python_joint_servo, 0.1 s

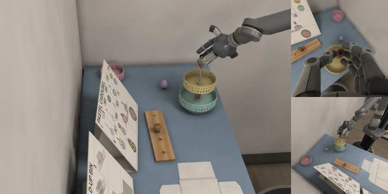R joints -34 -5 -36 123 -42 24 119, 620 -73 273, 67 -19 -72, -18 -98 9, 19, tips 0 -20 175, 30 14 177, 0 22 179, -30 15 177. Torso joints 694. Base. Camera 351 1480 1245, 26 -75 -61, -94 -34 1
arm.servo_j([-0.596, -0.088, -0.622, 2.148, -0.727, 0.427, 2.072])
arm.gripper.move(0.019)
arm.move_thumb(0.000, -0.020, 0.175)
arm.move_index(0.030, 0.014, 0.177)
arm.move_middle(0.000, 0.022, 0.179)
arm.move_ring(-0.030, 0.015, 0.177)
torso.move(0.694)
base.move(0.000, 0.000, 0.000)

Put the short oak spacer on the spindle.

arm.servo_j([-0.593, -0.082, -0.628, 2.158, -0.713, 0.403, 2.074])
arm.gripper.move(0.004)
arm.move_thumb(0.000, -0.014, 0.173)
arm.move_middle(0.000, 0.012, 0.176)
arm.move_ring(-0.030, 0.014, 0.177)
